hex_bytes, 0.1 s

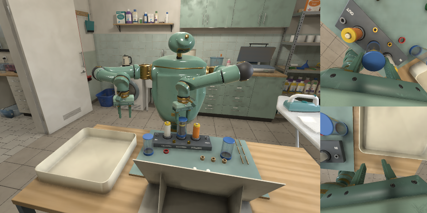R -203 434 866, 0 100 -1, -99 -1 -14, 45. L 129 460 853, 0 100 -1, -92 0 -39, 57. Base. Camera 1479, 0 40 92, 100 0 0

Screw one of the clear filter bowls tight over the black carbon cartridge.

80080080080080080097A80480283780080080086A800800800
